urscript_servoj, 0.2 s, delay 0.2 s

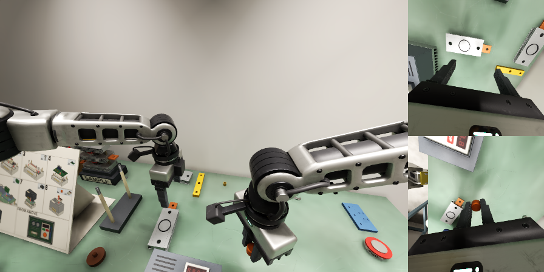R joints 108 23 -111 122 -82 69 -27, 317 -48 152, 0 0 -100, 85 53 0, 20. L joints 96 44 -104 104 -88 80 -32, 440 180 141, 0 0 -100, 100 -2 0, 88. Torso joints 425. Base. Camera 129 17 523, 85 17 -50, 19 -98 0
servoj([1.8893, 0.3944, -1.9443, 2.1272, -1.4396, 1.2108, -0.4715]) # right
rq_move(208) # right
servoj([1.6814, 0.7607, -1.8095, 1.8083, -1.5304, 1.3955, -0.5536]) # left
rq_move(52) # left
set_torso([0.425])
set_base([0.000, 0.000, 0.0000])

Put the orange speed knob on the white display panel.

servoj([1.9003, 0.1285, -1.7900, 2.1264, -1.3693, 1.2504, -0.5121]) # right
rq_move(227) # right
set_base([0.000, 0.000, 0.0001])
